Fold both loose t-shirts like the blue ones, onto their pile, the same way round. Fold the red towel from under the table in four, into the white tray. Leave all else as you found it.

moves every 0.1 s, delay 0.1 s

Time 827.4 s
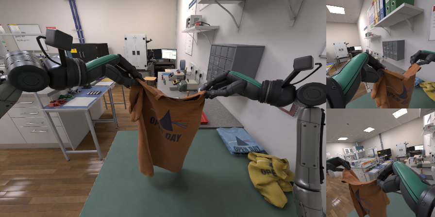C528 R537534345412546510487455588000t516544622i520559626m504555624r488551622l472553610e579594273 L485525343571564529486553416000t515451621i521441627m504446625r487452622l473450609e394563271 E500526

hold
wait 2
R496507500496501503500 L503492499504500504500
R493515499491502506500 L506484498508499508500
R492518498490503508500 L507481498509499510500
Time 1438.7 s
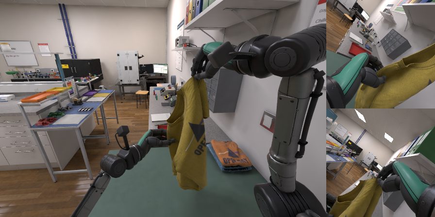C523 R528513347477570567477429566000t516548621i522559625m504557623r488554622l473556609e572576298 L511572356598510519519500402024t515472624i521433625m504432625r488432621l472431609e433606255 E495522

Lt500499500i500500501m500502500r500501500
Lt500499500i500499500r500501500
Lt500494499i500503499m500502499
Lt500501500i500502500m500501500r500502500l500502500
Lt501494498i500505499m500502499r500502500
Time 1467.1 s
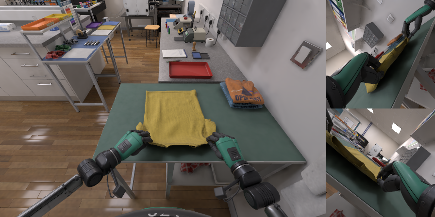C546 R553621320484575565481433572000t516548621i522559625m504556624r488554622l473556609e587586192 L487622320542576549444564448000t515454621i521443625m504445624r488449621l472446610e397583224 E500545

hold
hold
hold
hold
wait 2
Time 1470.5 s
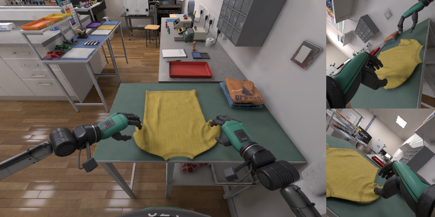C546 R555605325486582555480443579039t515520624i521574625m504574626r488575622l473577610e594588200 L474606325536588531433547442040t515481625i521426626m504426625r488425621l473424610e382563238 E500545

R501483528494500498500e507513545 L490485529496502506500
R502482529495501498500e508509547 L490484529496502506500
R501483529495501499500e508505547 L490485529495502506500
R501483529494500499500e506502547 L490486529495502506500
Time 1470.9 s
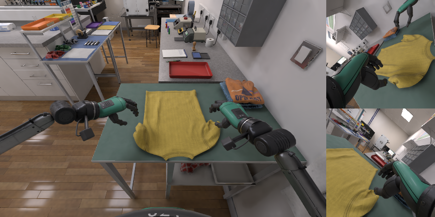C546 R556598338488587548478451584039t515520624i521574625m504574626r488575622l473577610e597594220 L469600338528593523427537442040t515481625i521426626m504426625r488425621l473424610e385565249 E500545

R501483529494500498500 L490485529496502506500
R501484527495500498500 L491486526496502505500
R501490516 L494491516497502503500
hold
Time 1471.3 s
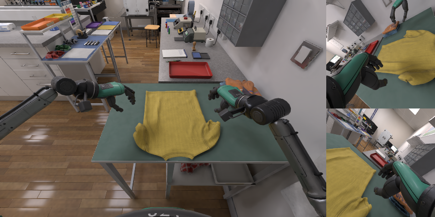C546 R556591350491591540477459588039t515520624i521574625m504574626r488575622l473577609e598594240 L464594350521597515423526442040t515481625i521426626m504426625r488425621l473424610e390567260 E500545

R500499499
hold
R500499500500500500500
hold
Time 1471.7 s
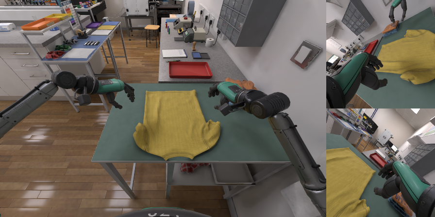C546 R557590351491591540477459588039t515520624i521574625m504574626r488575622l473577609e598594242 L464593351520597514422525443040t515481625i521426626m504426625r488425621l473424610e391567262 E500545

B500500495
B500500481
R500499499 B500500464
B500500455
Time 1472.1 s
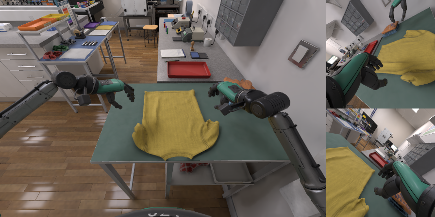C546 R557590351491591539477460589039t515520624i521574625m504574626r488575622l473577609e599594242 L464593351520597514422525443040t515481625i521426626m504426625r488425621l473424610e391567262 E500545

B500500458
B500500470
hold
hold
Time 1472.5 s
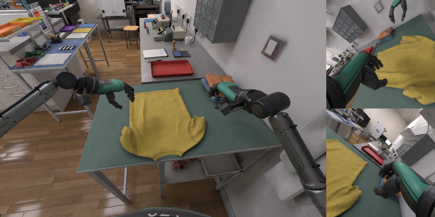C546 R556590351490591539477459589039t515520624i521574625m504574626r488575622l473577609e598594242 L464593351520597514422525443040t515481625i521426626m504426625r488425621l473424610e391567262 E500545

hold
hold
hold
R480498495498493498500t500499500i500501500m500501500l500501500 L498498507499500501500
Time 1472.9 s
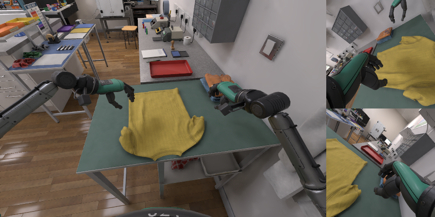C546 R557590351491591539477459589039t515520624i521574625m504574626r488575622l473577609e599594242 L464593351520597514422525443040t515481625i521426626m504426625r488425621l473424610e391567262 E500545

R459497490496486497500t500497500i500502500m500502500r500502500l500502500 L495496515499499502500
R452496489496484496500 L494495518498499502500
R451497489496484496500 L494496518498499502500
R451497488496484496500 L495495518498499503500
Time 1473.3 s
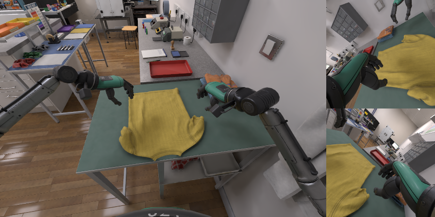C546 R540589347488594533459465584043t514517624i521576625m504576626r487577622l473578610e597593251 L462591357518598512422522441040t515481625i521426626m504426625r488425621l473424610e394567268 E500545

R452496488496484496500 L495495518499499503500
R452496488495484496500 L495495517499499502500
R452496488495483497500 L494495517499499502500
R452496489496484497500 L494495518499498503500
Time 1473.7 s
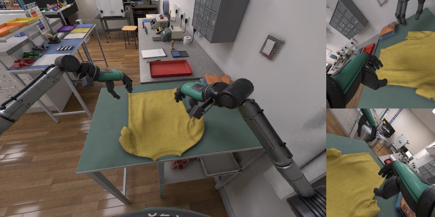C546 R521588342488596525440473575044t514517624i521576625m504576626r487577622l473578610e592592260 L460590364515598510422518440040t515481625i521426626m504426625r488425621l473424610e397566273 E500545

R451496489496484496500 L494495517498499503500
R451496488496484496500 L494495517498499502500
R452496488496484497500 L495495517499499502500
R452496488496484497500 L495495517499499503500
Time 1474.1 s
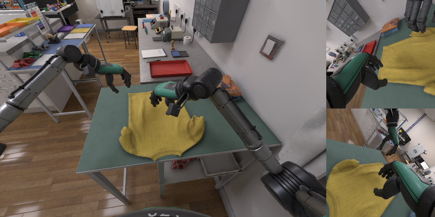C546 R500587337489598516422482559044t514517624i521576625m504576626r487577622l473578610e581590273 L457588371511599507423513438040t515481625i521426626m504426625r488425621l473424610e402564280 E500545

R451496488496484497500e469486526 L494495518499499503500
R451496488496484496500e476476531 L494495518498499503500
R451496489496484496500e481467534 L495495517498499502500
R452496489496484497500e475468529 L495495517499498502500
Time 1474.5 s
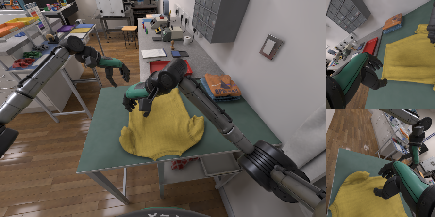C546 R476585330494600506407492536044t514517624i521576625m504576626r487577622l473578610e566578289 L454586380506600505423508437040t515481625i521426626m504426625r488425621l473424610e409559288 E500545

R456497490496485497500e468477518 L495495516499498503500
R472498493497491499500e477488508 L497496510
R490498497
hold
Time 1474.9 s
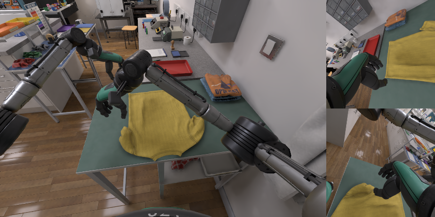C546 R461584326497600500402497520044t514517624i521576625m504576626r487577622l473578610e557572294 L452584385504600503424505435040t515481625i521426626m504426625r488425621l473424610e412556291 E500545

hold
hold
hold
R500502500 L499502500
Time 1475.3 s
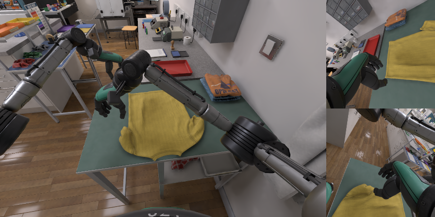C546 R460584327496600500402496520044t514517624i521576625m504576626r487577622l473578610e556572294 L452584385504600503424505435040t515481625i521426626m504426625r488425621l473424610e412556291 E500545

R500508500e499509500 L499508500e503513501
R500516500e498519501 L500516500e505525502
R501523500e499526502 L501525500e505532502
R500525501e500526501 L501526501e504532502
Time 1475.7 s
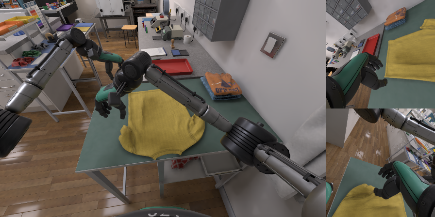C547 R460585326496600500402496520044t514517624i521576625m504576626r488577622l473578610e556573294 L452585385504600503424505435040t515481625i521426626m504426625r488425621l473424610e413559291 E500545

R500523501e499524502 L500524500e503529502
R500521500e499523502 L500520500500500500500e501526502
R500518499500500500500e499522503 L500518499e501525503
R500518499e499522504 L500519499e501525502
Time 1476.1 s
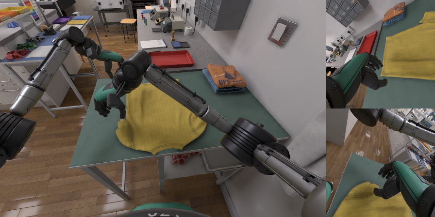C548 R461586324496600500402496520044t514517624i521576625m504576626r487577622l473578610e556574291 L452586382504600503424505435040t515481625i521426626m504426625r488425621l473424610e414562289 E500545

R500518500e499522504 L500518500e500525502
R500518500e499522504 L500518500e500525503
R500516500e499521505 L500516500e501525503
R500511500e498519507 L500509500e500523504
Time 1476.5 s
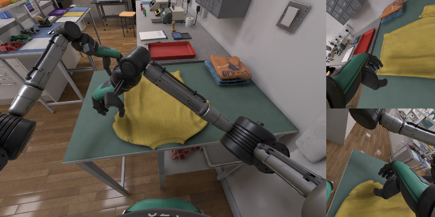C550 R461584320496600500402496520044t514517624i521576625m504576626r488577622l473578610e556576290 L452585379504600503424505435040t515481625i521426626m504426625r488425621l473424610e414565287 E500545

R500504499 Le501514503
R500499499 L500498499
hold
hold
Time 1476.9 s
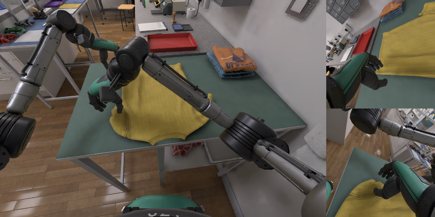C551 R461581319496600500402496520044t514517624i521576625m504576626r487577622l473578610e556573290 L452581377504600503424505435040t515481625i521426626m504426625r488425621l473424610e415564286 E500545

hold
R499502500 L501508512
R497503500 L502513523
R497504500 L503515527
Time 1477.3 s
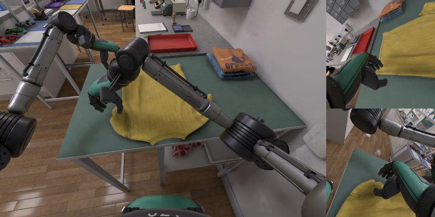C551 R460581319496600500402496520044t514517624i521576625m504576626r488577622l473578610e556573290 L452582379504600503424505435040t515481625i521426626m504426625r488425621l473424610e416563287 E500545

R497503499501500500500 L502514527501500500500
R497503499 L502514527
R497503499 L502513525501500500500
L501508515
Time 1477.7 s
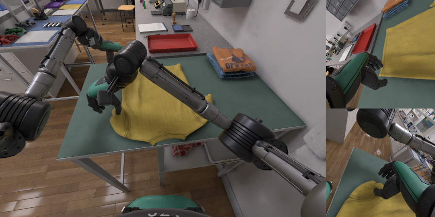C551 R459583318496600501402496520044t514517624i521576625m504576626r487577622l473578610e555574290 L453589391504600503424505435040t515481625i521426626m504426625r488425621l473424610e425557295 E500545

hold
R500500499 L500500501
hold
hold
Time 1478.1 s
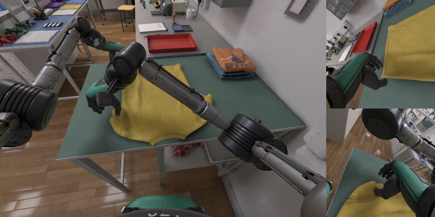C551 R458583318496600501402496520044t514517624i521576625m504576626r487577622l473578610e555574289 L453591395504600503424505435040t515481625i521426626m504426625r488425621l473424610e429553297 E500545

R500507500 L500504499
R500515500 L500508498
R500518499 L501509498
R500517499 L501508499
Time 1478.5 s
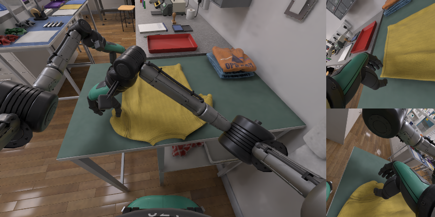C551 R458586318497600501402496520044t514517624i521576625m504576626r487577622l473578610e555575289 L453593395504600503424505435040t515481625i521426626m504426625r488425621l473424610e429554297 E500545

R501517499 L501509499
R501517499 L500509498
R500517499 L500509498
R500516499 L500508499
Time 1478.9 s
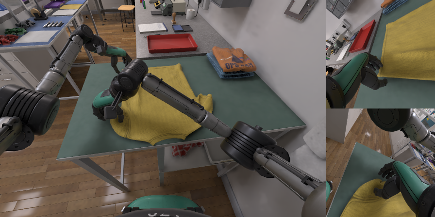C551 R459594318497600501402496520044t514517624i521576625m504576626r487577622l473578610e557578286 L453596394504600503424505435040t515481625i521426626m504426625r488425621l473424610e429556296 E500545

R500510499 L501505499
Rt501500500
Lt501500500
Lt502500500
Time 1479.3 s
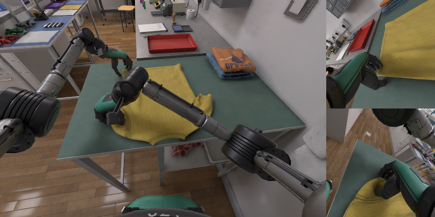C551 R458598318497600501402497520044t514517624i521576625m504576626r487577622l473578610e557580285 L454598394504600504424505435040t514481625i521426626m504426625r488425621l473424610e429557296 E500545

Rt502502500i500498500m500498499r500498500l500499500 Lt502498500i500501500r500502500l500501500
Rt502504500r500494500l500494500 Lt502493499i500503499m500502499r500506500l500506500
Rt501502501m500498500r500498500l500499500 Lt502489498i500505499m500503499r500506500
Rt501504500r500496500l500496500
Rt502509499i500497500m500498500r500497500l500497500 Lt500502501i500499501m500500501r500497500l500497500
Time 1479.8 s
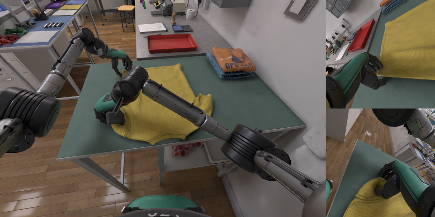C551 R459598318497600501402497520041t514518624i521574625m504574625r488573622l472575610e557579285 L454598394504600503424505435029t515473623i521430625m504428625r488431621l473429610e429557296 E500545

Rt502512498i499495499m500497499r500496500l500496500 Lt500507502
Rt502513498i499494499m500497499 Lt500505502i500500501m500501501r500498500l500499500
Rt502515497i500494499m500496499r500498500l500498500 Lt500499500i500502500m500501500r500505500l500506500
Rt502516497i500494499m500496500r500498500l500498500 Lt501492499i500506499m500503499r500507500
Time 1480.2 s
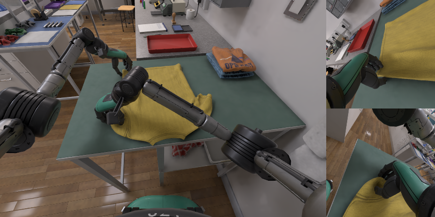C551 R459598318497600501402497520032t515523623i520569624m504571624r488569622l472572610e557579285 L454598394504600504424506435031t515475624i521429626m504428626r488428622l473427610e429557296 E500545

Rt502517496i500493499m500495499r500497500l500497500 Lt501490498i500506499m500504499r500506500l500505500
Rt501511498m500496500r500497500l500496500 Lt501492498m500503499
Rt501508499i500496500m500496500r500496500l500496500 Lt500490498i500505499m500504500r500502500l500503500
Rt500503500r500496500l500496500 Lt500494499r500502500
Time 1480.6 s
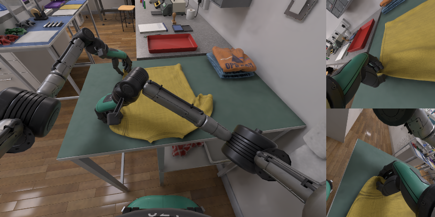C551 R459598318497600501402497520011t516537621i521561623m504566624r488566622l472568610e557580285 L454598394504600504424506435018t516466623i521435625m504432625r488435622l473433610e429557296 E500545

Rt500505499i500497500m500496500r500496500l500496500 Lt501490497i500507498m500504499r500502500
Rt500503500i500498500r500496500l500496500 Lt501492497i500506498m500504499r500503500l500503500
Rt500506499i500497500m500497500 L499501500t501492497i500506499m500504499
Rt500505499m500497500r500497500l500497500 Lr500502500
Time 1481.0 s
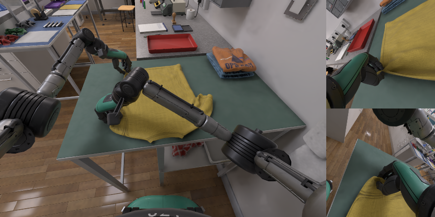C551 R459598318497600501402496520007t516538622i521559624m504562624r488561622l472563610e557580285 L454599394504600504424506435003t517457620i521441623m504436624r488438622l473436610e429557296 E500545

Rt501510497i500496499m500496499r500497500 Lt500493498i500506499m500503500r500502500l500501500
Ri500496499m500496499r500497500l500497500 Lt500492497i500507498m500503500r500502500l500502500
Rt501512496i500494498m500496499r500497500 Lt501491497i499508498m500504500r500502500
Rl500498500 Lt501490496i499509497m500504499r500502500l500503500
Rt501513495i500493498m500497499r500498500l500498500 Lr500502500
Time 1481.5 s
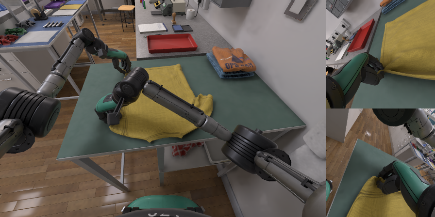C551 R459598318497600501402496520001t516541621i521556624m504558624r487557622l472559610e557580285 L454599394504600504424506435000t516455620i521441624m504440624r488441622l473439610e429557296 E500545

Ri499492498m500496499 Lt501489496i500510497m500503499r500502500l500502500
R499502500t501513495r500498500l500498500
Rt501514494i499491497m500496499 Lm500504499r500501500
Rt502515494m500496499r500498500l500498500 Lt501488495i499511496r500502500l500502500
hold
Ri500491497m501496499 Lm501504499
Rt502516494i500490497r500499499
Rm500495498l501499500 Li500512496
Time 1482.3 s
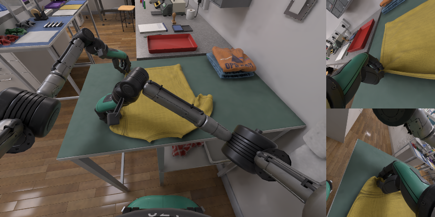C551 R459598318496600501402496520000t516542622i521556625m504556625r487553621l472555610e557580285 L454598394504600504424506435000t517455621i521441625m504442624r488445622l473443610e429557296 E500545

Ri499490496m500495498r500498500
Rt502517493i499489496m500494498l500498499
Rr500498500 Lt501487494m500504498r500501500
Rl500499500 L500502500l500501500
hold
hold
hold
Rr500499500
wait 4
R502490501 L501494500
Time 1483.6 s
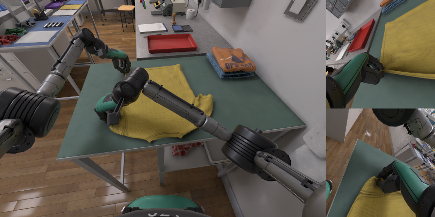C551 R458598318496600501402496520000t516541623i521556625m504555625r487551622l473553609e557580285 L454598394504600504424506435000t517455621i521441625m504442624r488446622l473444610e429557296 E500545

R504478501 L502486500
R505475501500501500500t502518493i499488496 L503484501
R506480500l500499500 L504486501
R507484500m500495498 L505488501
